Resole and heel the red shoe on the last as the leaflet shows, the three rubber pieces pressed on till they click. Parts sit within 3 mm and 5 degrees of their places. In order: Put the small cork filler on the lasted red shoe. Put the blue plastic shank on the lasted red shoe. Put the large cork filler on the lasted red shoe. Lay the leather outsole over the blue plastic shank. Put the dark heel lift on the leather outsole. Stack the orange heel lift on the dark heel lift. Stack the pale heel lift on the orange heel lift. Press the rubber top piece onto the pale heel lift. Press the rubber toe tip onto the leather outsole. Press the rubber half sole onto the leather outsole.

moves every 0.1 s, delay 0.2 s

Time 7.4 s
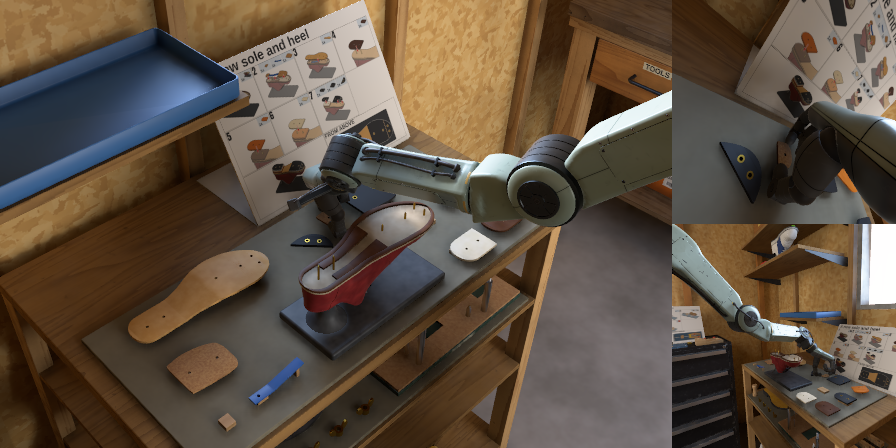C541 R497748542516598507464499593022t522528629i522585630m508553584r487548574e570665465

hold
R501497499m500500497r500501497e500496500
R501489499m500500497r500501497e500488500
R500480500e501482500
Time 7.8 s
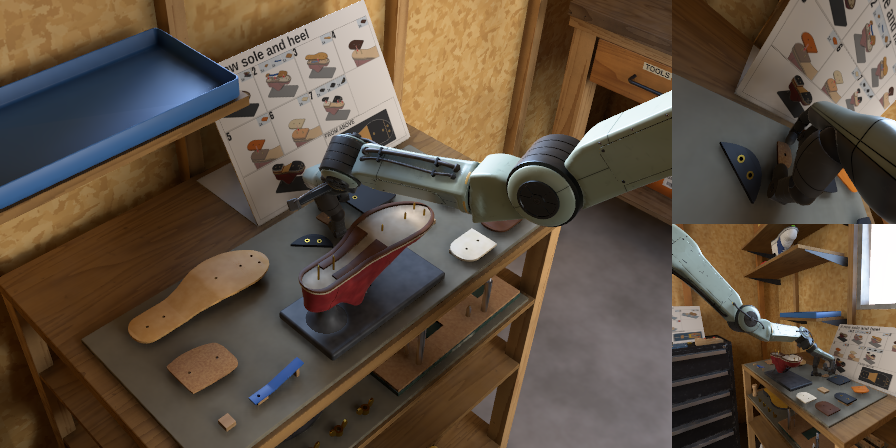C541 R497748542516598507464500593022t522528629i522585630m508553580r486549571e570665465

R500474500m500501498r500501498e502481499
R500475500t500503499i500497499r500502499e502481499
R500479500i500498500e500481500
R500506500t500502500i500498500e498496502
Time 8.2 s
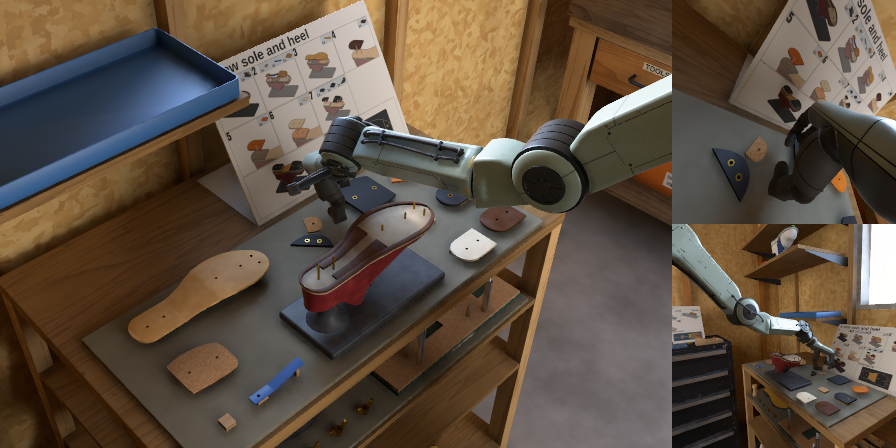C541 R497739542516598506464500593016t522531628i523580629m508554576r486551568e571659465

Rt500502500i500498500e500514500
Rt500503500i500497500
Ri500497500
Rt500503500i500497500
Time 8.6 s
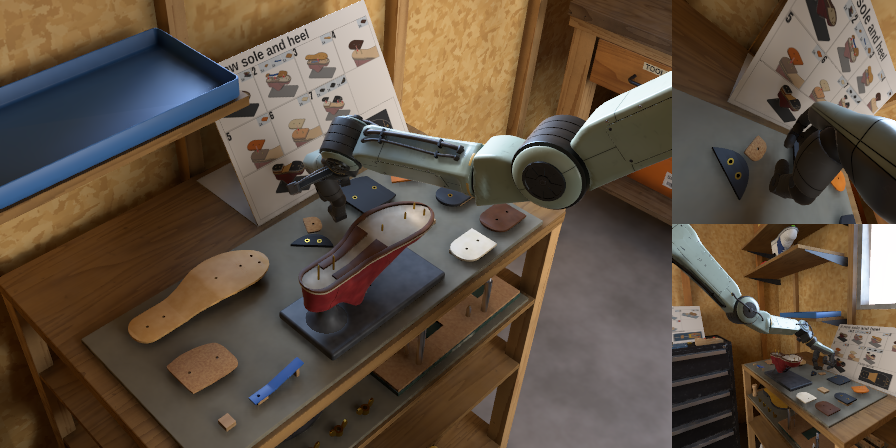C541 R497739542516598506464500593011t522535628i524577629m508554576r486552567e571659465

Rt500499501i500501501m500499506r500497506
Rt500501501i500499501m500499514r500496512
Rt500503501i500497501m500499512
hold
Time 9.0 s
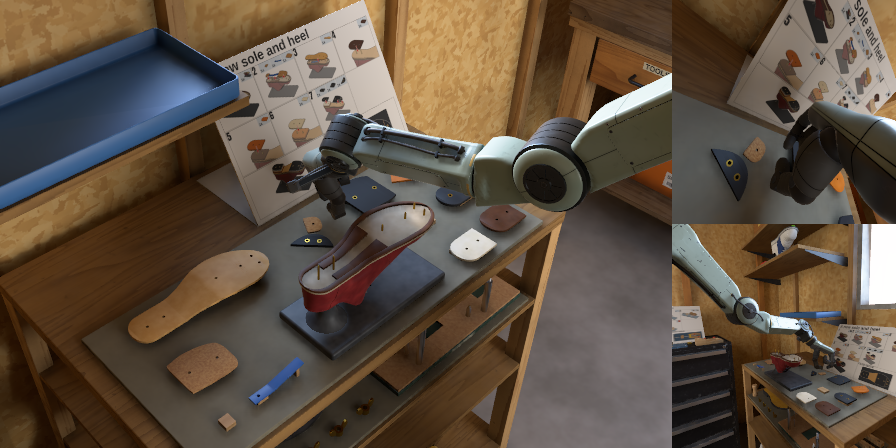C541 R497739542516598506464500593009t522536628i524575630m508553580r487550571e571658465

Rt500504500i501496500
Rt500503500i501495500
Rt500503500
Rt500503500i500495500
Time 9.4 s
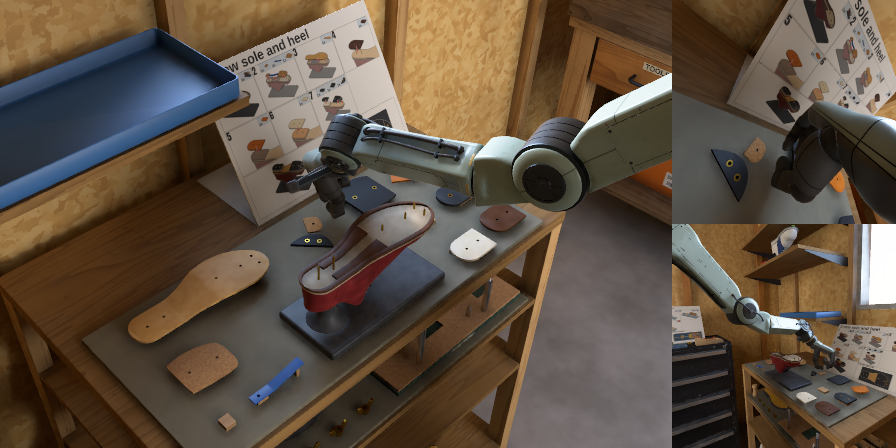C541 R497739542516598506464500593001t523541629i525570630m508552589r486548579e571658465

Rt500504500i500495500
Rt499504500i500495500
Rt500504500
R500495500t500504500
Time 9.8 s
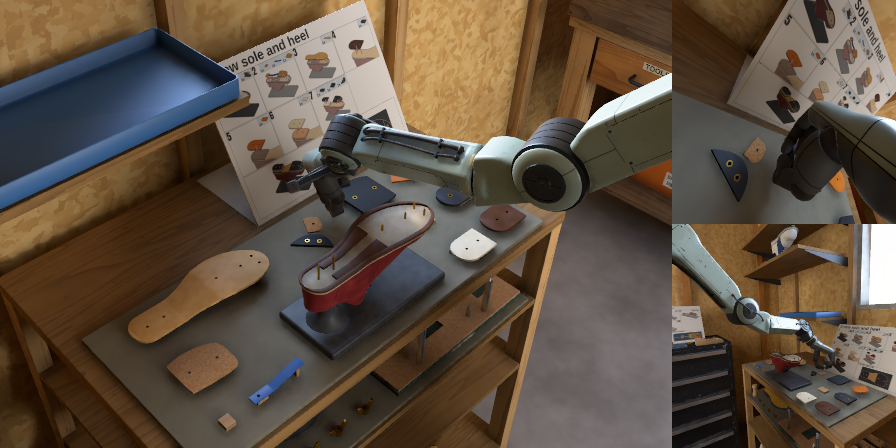C541 R497739542516598506464500593000t523544629i525565631m508552589r486548579e571658465

R500488500t500501500i500502500
R499481500500503500500t500497500i499506500
R499474499500507500500t500493500i499509500
R498466499500510500500t500490500i499510500
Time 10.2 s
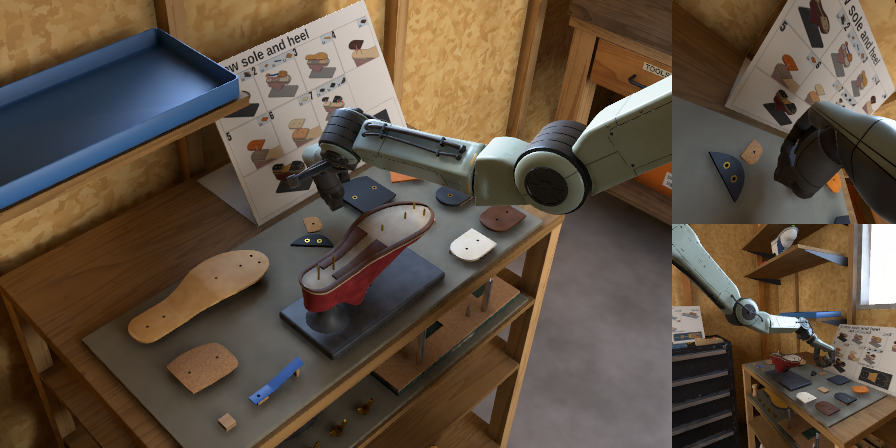C541 R497736542516598506465500594000t522547629i525565631m508552589r486548579e572659464

R497461499500514500500t500489500i499510500
R497457499500517500500t500489500i499510500
R496454499500517499500t500489500i498511500
R496456498499517499500t500489500i499511500
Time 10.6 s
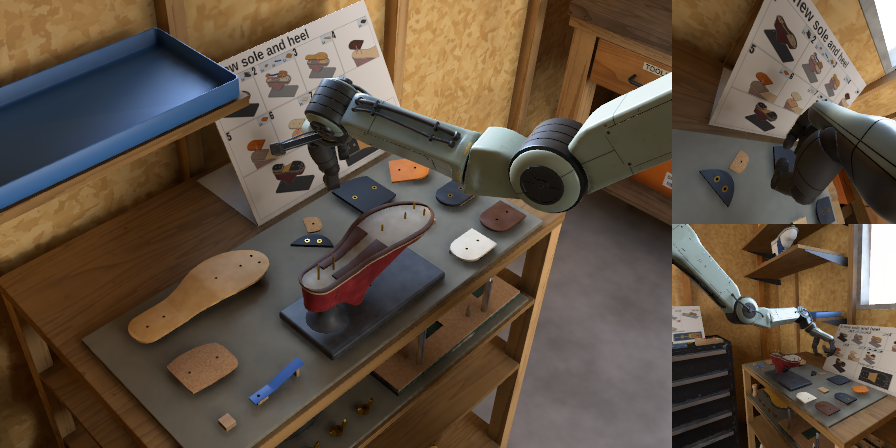C541 R496720541516599504482499598010t522535629i524577631m508552589r486548579e570658464

R496458499499516499500i499507499
R496465498500514499500
R496473498500511499500
R494484497500508499500
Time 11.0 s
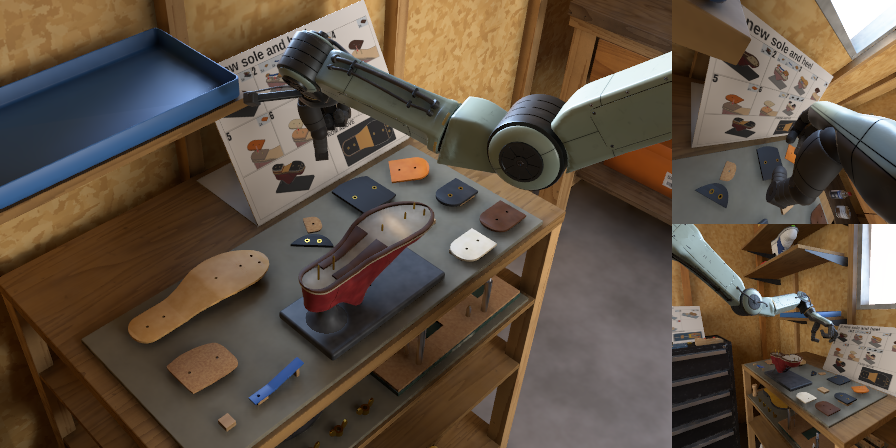C541 R494701540516599499507500600028t522523629i522589630m508552589r486548579e562650466

R492493496499506499500
R491500495499505499500
R490503495500505500500
R493503496
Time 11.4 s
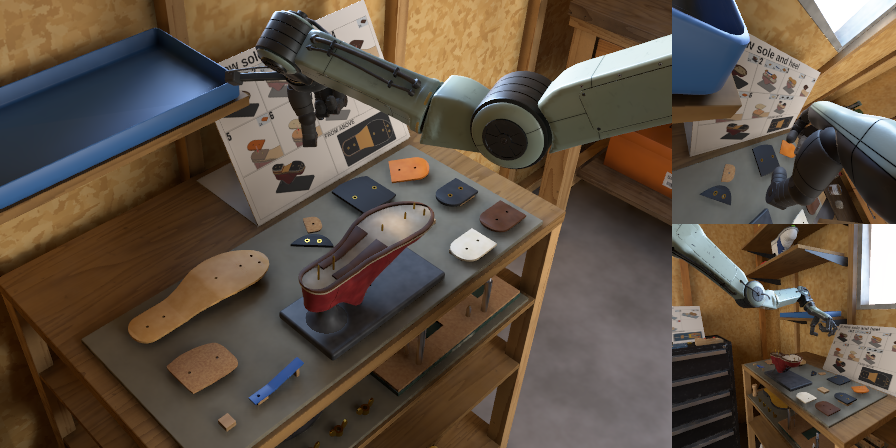C541 R491695539517599497519500598029t522523629i522589630m508552589r486548579e556642467

R497500498500501500500
hold
hold
hold
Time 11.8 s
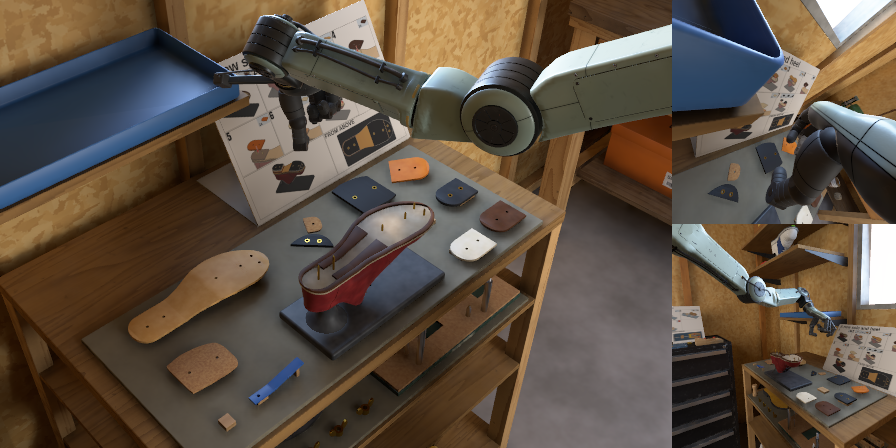C541 R489696537517599496523500597029t522523629i522589630m508552589r486548579e552638468

R500502500
R500506500e500506500
R500512500e500513500
R500518500e500519500
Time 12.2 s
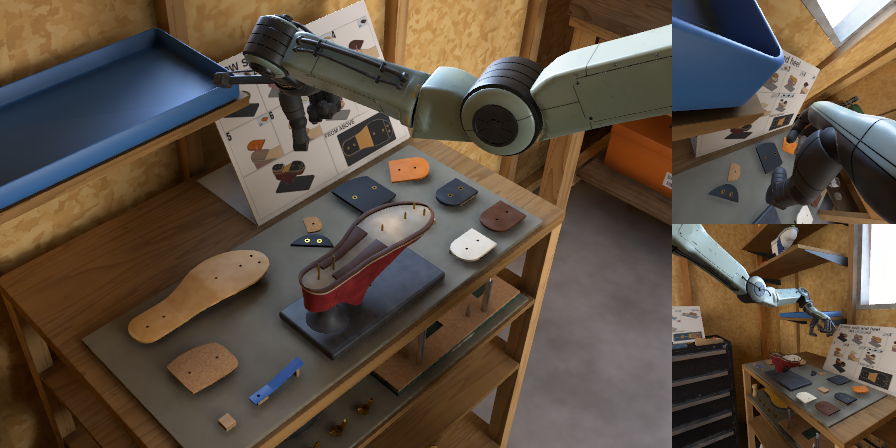C541 R489697537517599496523500597029t522523629i522589630m508552589r486548579e552638468

R500522500e500521500
R500526500e500521500
R500525500e500521500
R500523500e500521500
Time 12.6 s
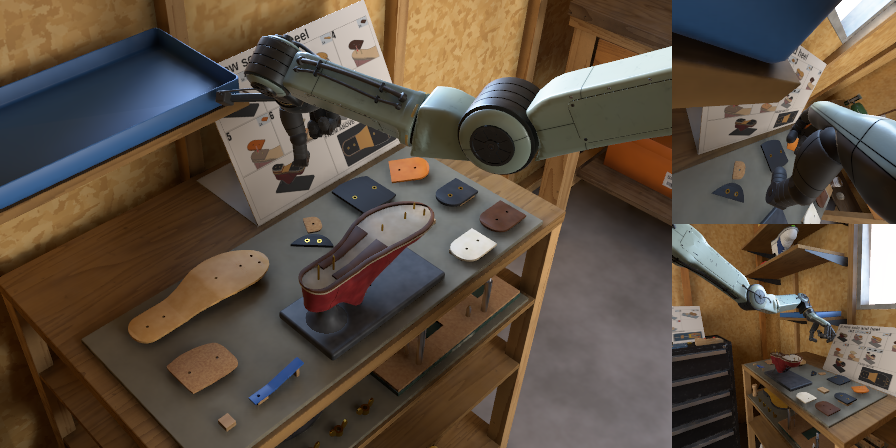C541 R489708537517599496523500597029t522523629i522589630m508552589r486548579e552647468

R500521500e500521500
R500520500e500521500
R500520500e500521500
R500520500e500521500
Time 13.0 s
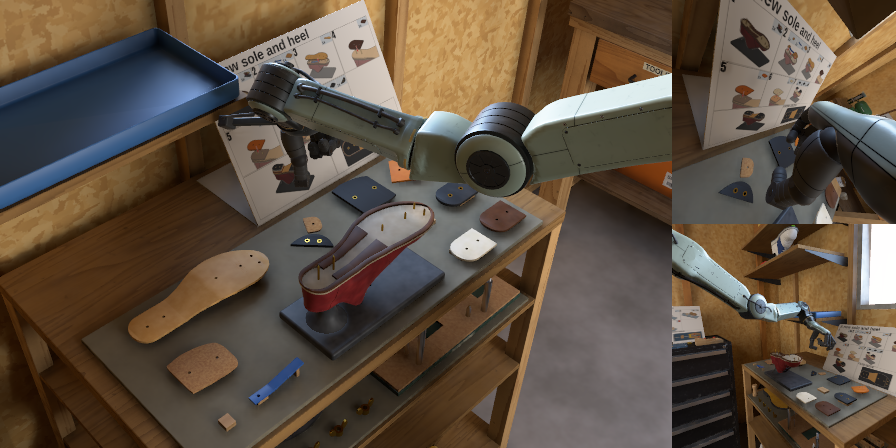C541 R489716537517599496523500597029t522523629i522589630m508552589r486548579e552654468

R500520500e500521500
R500520500e500521500
R500520500e500521500
R501520500e500521500
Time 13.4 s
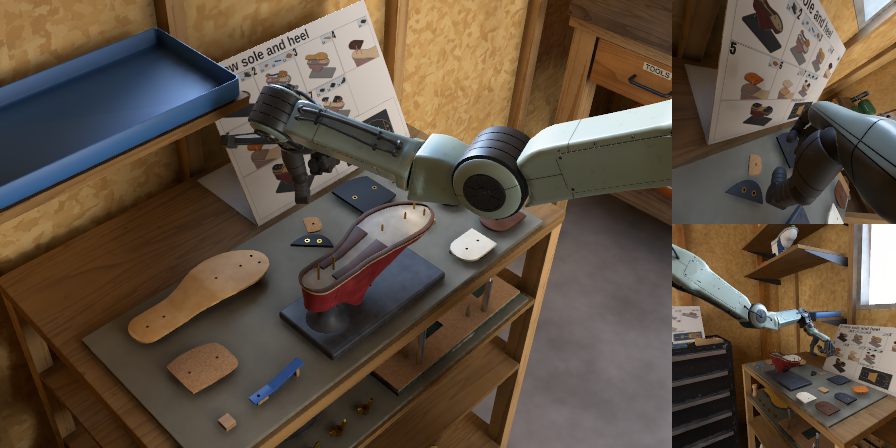C541 R489725537517599496523500597029t522523629i522589630m508552589r486548579e552664468

R500520500e500520500
R500520500e500520500
R500519500e500521500
R500515500e500522500
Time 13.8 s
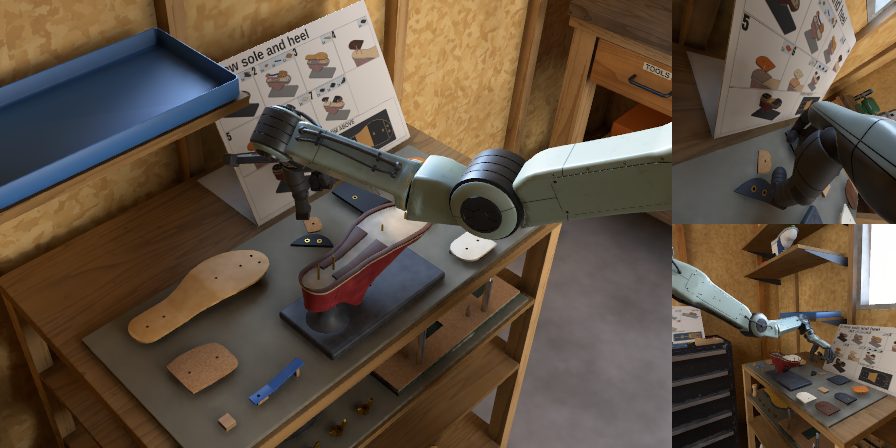C541 R489735537517599496523500597029t522523629i522589630m508552589r486548579e552673468

R500509500e500515500
R500503500
hold
hold
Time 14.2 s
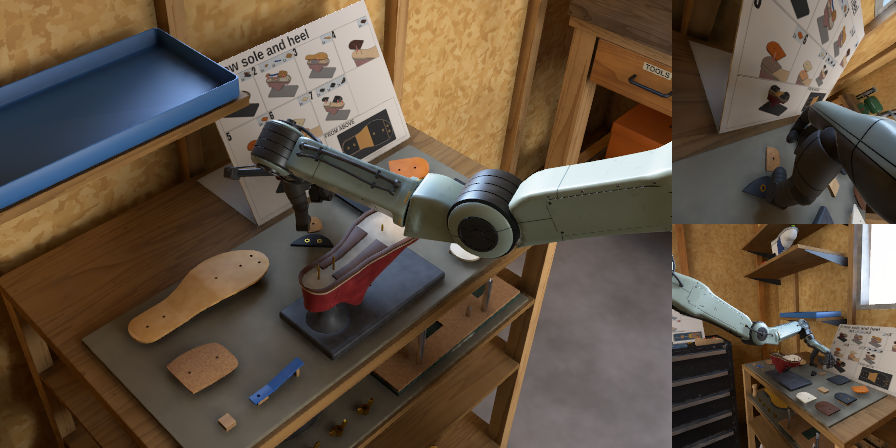C541 R489740537517599496523500597029t522523629i522589630m508552589r486548579e552681468

hold
R500502500
R500507500
R501511499
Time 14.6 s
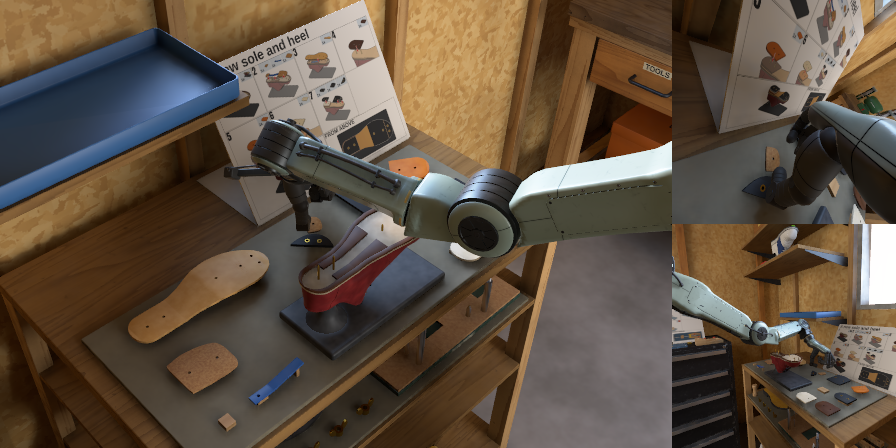C541 R489740537517599496523500597029t522523629i522589630m508552589r486548579e552681468

R500514499
R500516500
R500513500
R500510500
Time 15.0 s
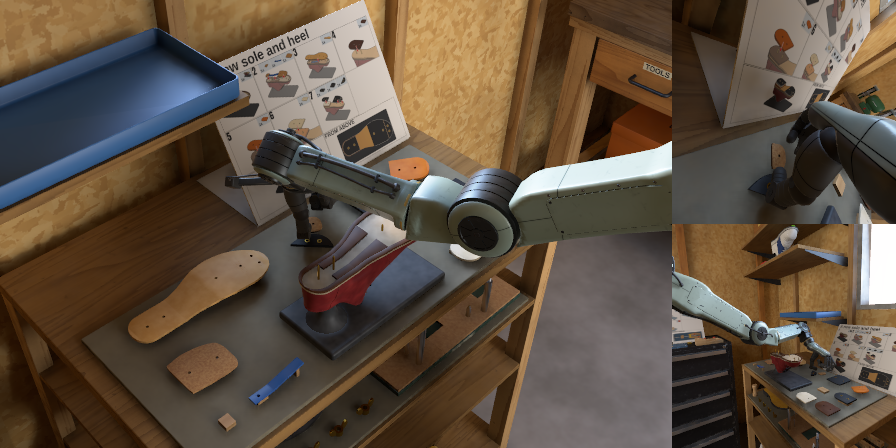C541 R489745537517598496523500597029t522523629i522589630m508552589r486548579e552681468

R500507500
R501506500
Rt501503501i500497501
Rt501504501i500495501
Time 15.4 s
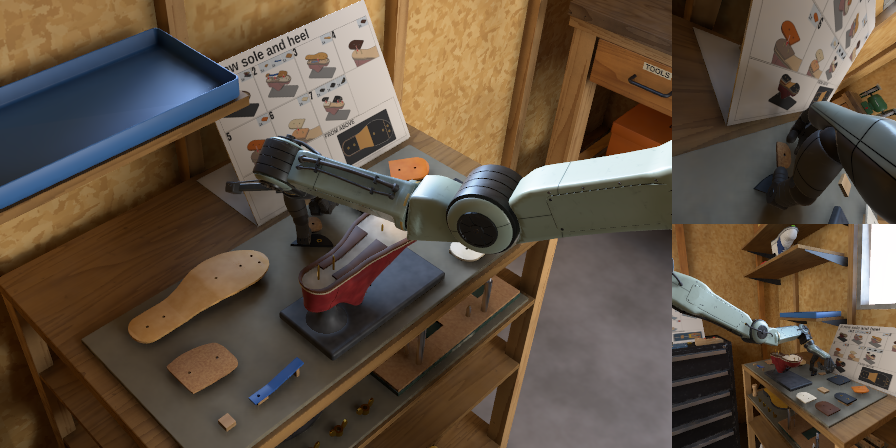C541 R489748537516599496523500597028t521523628i522589630m508552589r486548579e551680468

Rt501504501
Rt502504501i501495500
Rt502504501i501494500
Rt501504501i501494500
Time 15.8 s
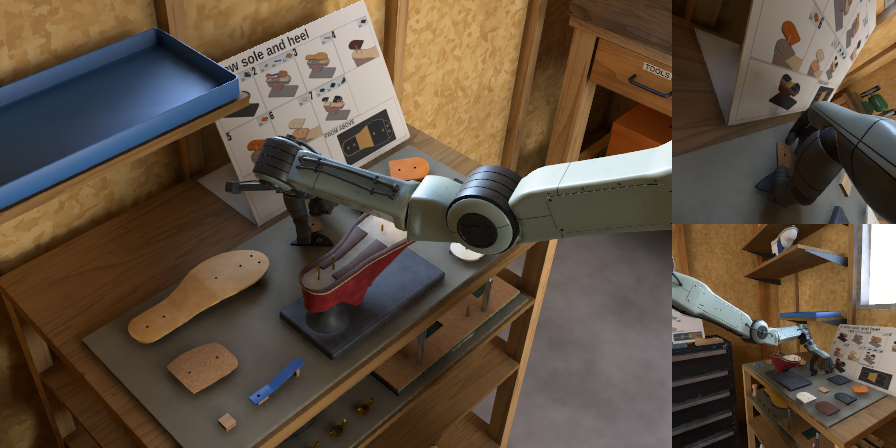C541 R488748537516599496523500597024t521525628i522585631m508552589r486548579e552680468

Rt501504501i501495500
Ri500500499
Rt501504500
Rt501504501
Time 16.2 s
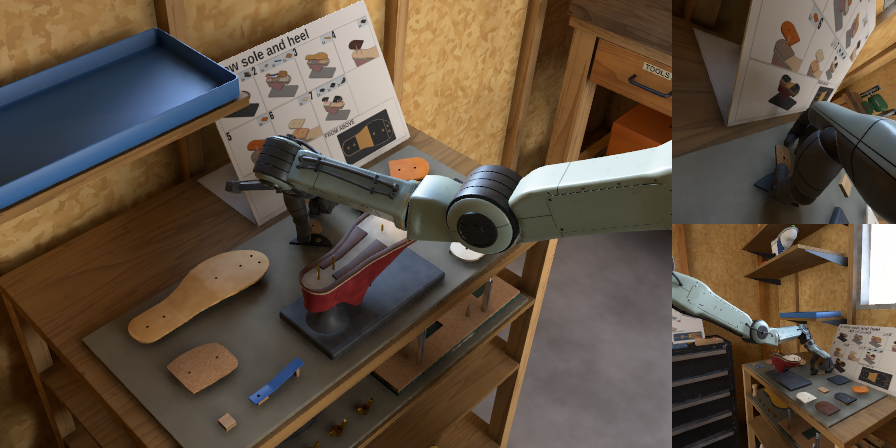C541 R489748537516599496523500597018t521529628i523580631m508552589r486548579e552680468

hold
Rt501503501
Rt501503501
Rt500503501
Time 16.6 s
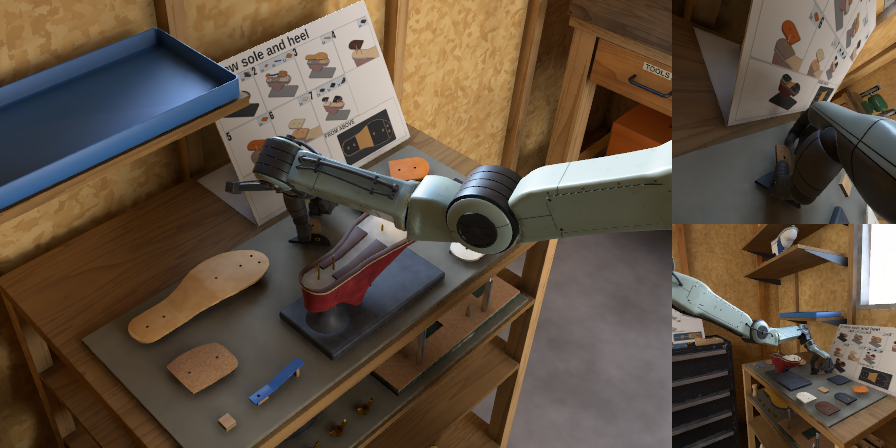C541 R489748537516599496523500597015t522533628i523581630m508552589r486548579e552680468

R502505500500500499500
Rt500502501
hold
R501504499t501501501
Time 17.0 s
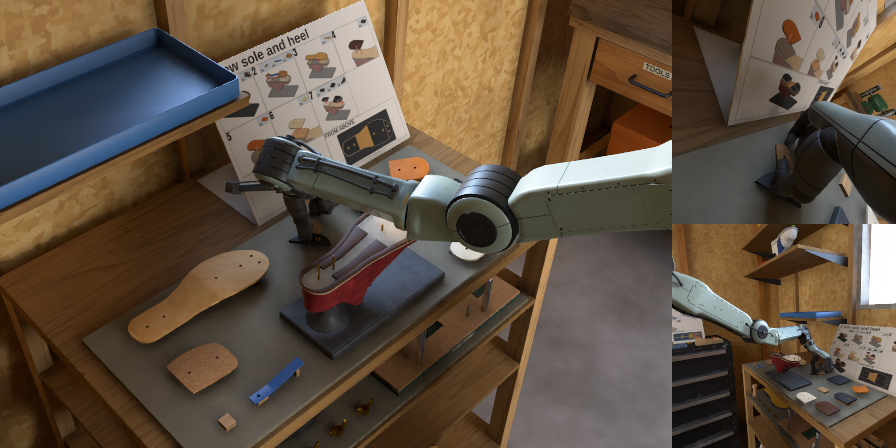C541 R489748537516599496523500597012t522536628i523581630m508552589r486548579e551680468

Rt501501501
hold
R501504500t500501501
hold
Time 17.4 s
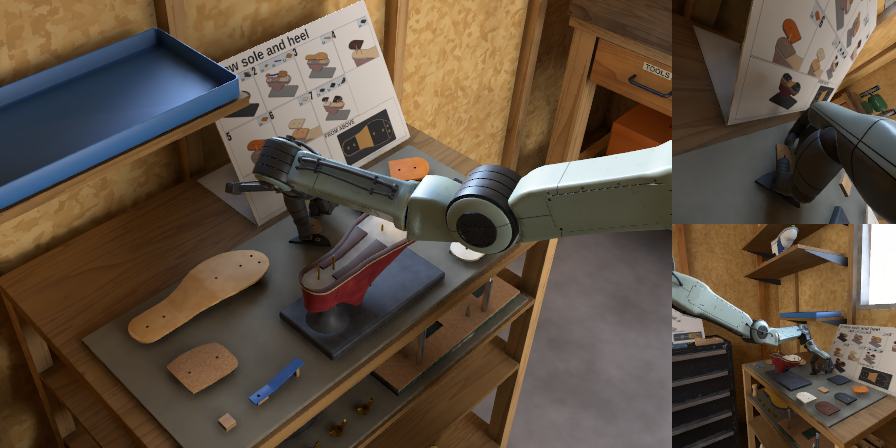C541 R489748537516599496523500597010t522538628i523582630m508552589r486548579e551680468

hold
hold
hold
Rt501498501
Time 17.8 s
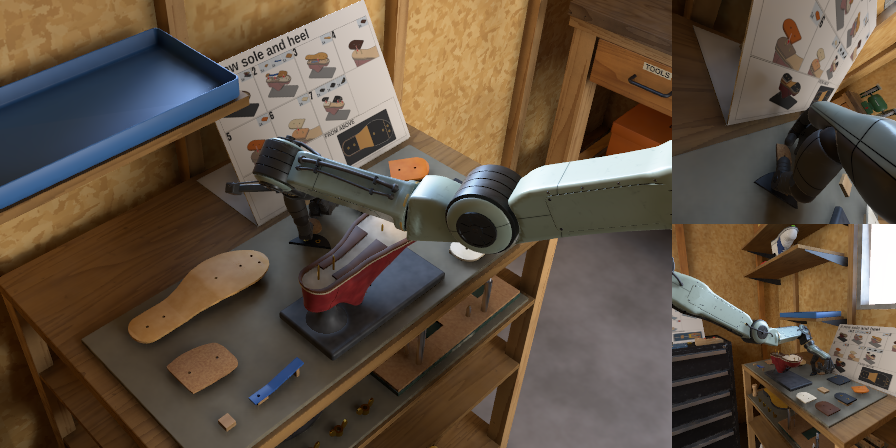C541 R489748537516599496523500597009t522539627i523582630m508552589r486548579e551680468

Rt501497501i500498500m500500499
Rt501499500i501496499m500500496r500500497
Rr500500496
Rt500501501m500500496
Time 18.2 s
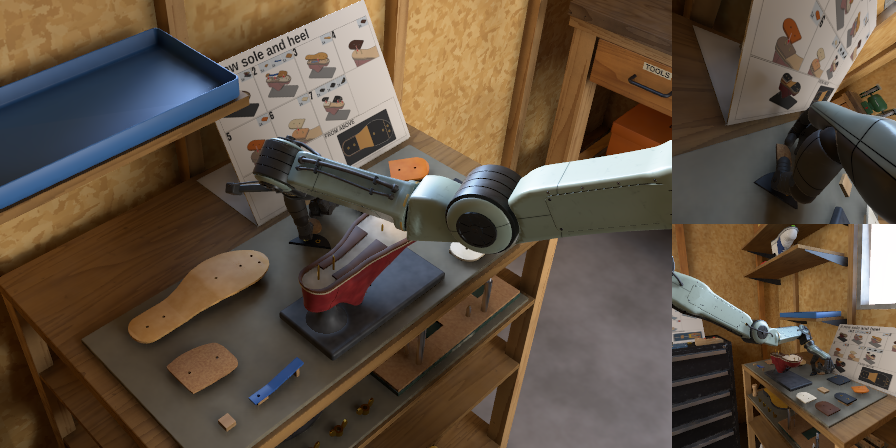C541 R489748537517599496523500597009t522538627i523581630m508552589r486548579e551680468

Rt500501501i500497499m500500496r500500497
Rm500500496r500500497
Rm500500496r500501497
R500500500500500500500t501501501i501497499m500500497r500501497
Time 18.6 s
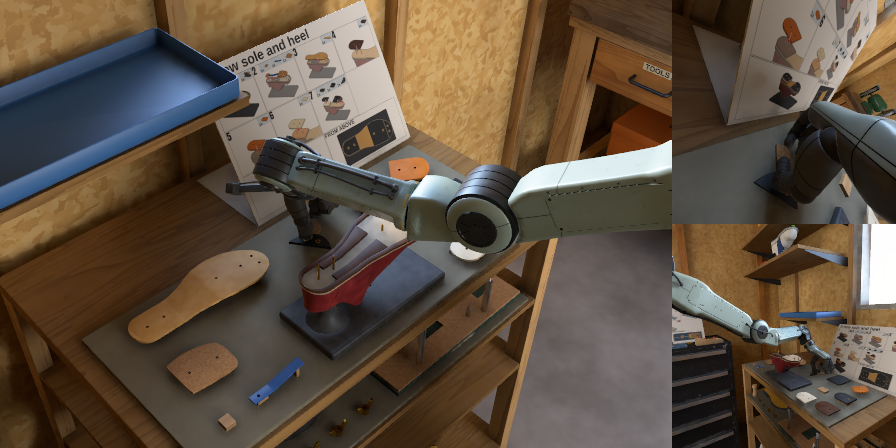C541 R489748537517599496523500597008t522539627i523579630m508553583r487548575e551680468

Rm500500497r500501497
R500501500i500497499m500501497r500501497
Rt500501500i500497499m500501497
R500500500r500501498
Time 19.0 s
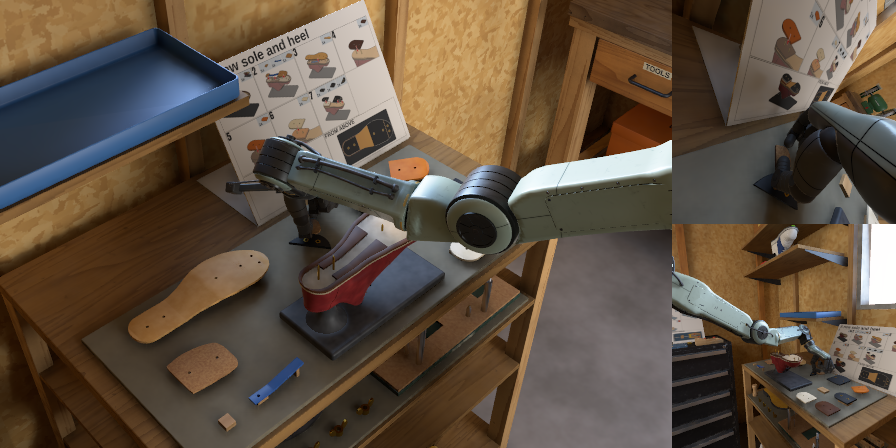C541 R489748537516599496523500597006t522540627i524578630m508553579r486549571e552680468

Rt500501500r500501498
Rt500501500i500498500r500502498
Rr500501499
hold
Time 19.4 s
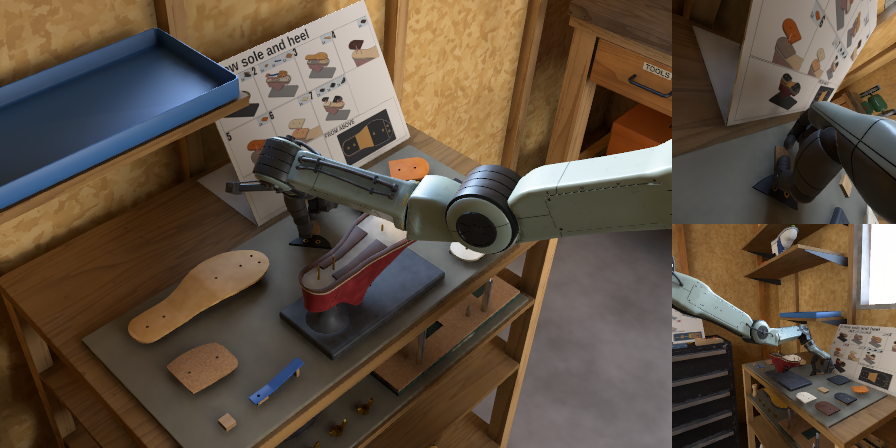C541 R489748537516599496523500597005t523541627i524576629m508554576r486551568e552680468

Rt500495502i500503500m500500503r500499503
Rt500487502i499510501m500500507r500499506
Rt499483502i498514501m500497510r500496509
Rt499486502m500499509r500497508
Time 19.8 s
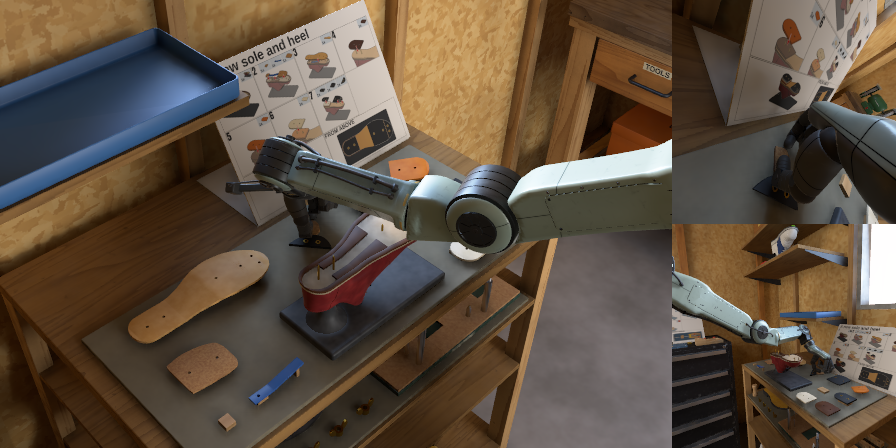C541 R489748537516599496523500597006t523539627i524577629m508553578r486551569e551680468

Rt499488502m500500506r500499506
Rt500491500
Rt500493500
R500501499t501495500r500500501
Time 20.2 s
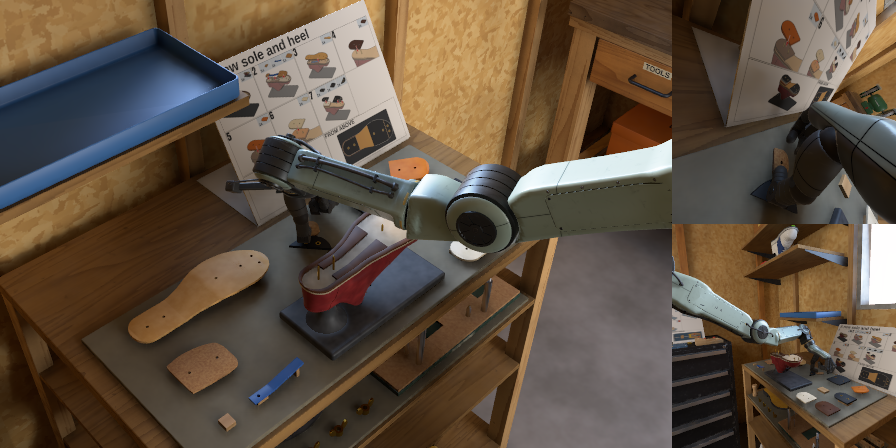C541 R489748538516599496523500597028t521523629i522589630m508552589r486548579e551680468

R500498498t502497500
R501494498t502498500
R501488499t501502500
R500484500t500504500
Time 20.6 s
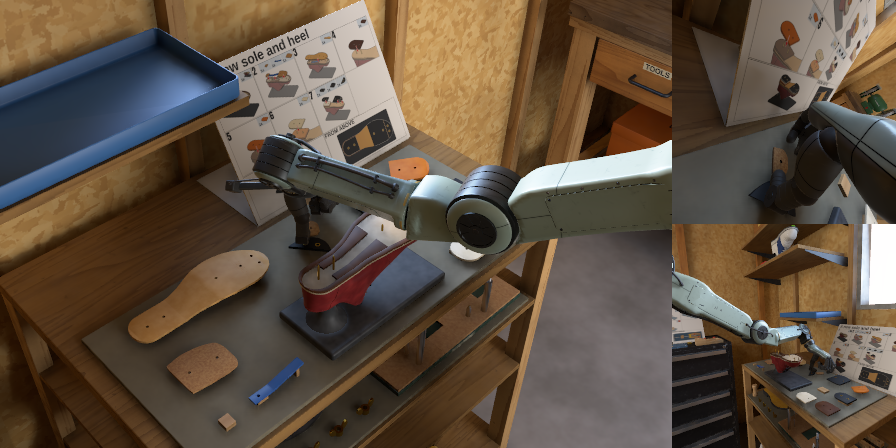C541 R489747537517599496523500597034t523518628i522590630m508552589r486548580e552680468

R500486500t500504500
R500490500t499502500
hold
R500498500
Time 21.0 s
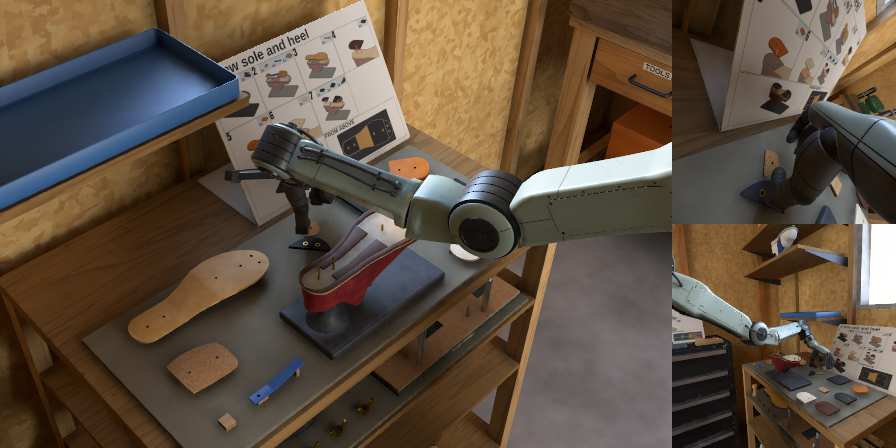C541 R489741537516599496523500597030t523522628i522590630m508552589r486548580e552682467

hold
R500500500
hold
hold
R499499497500502499500
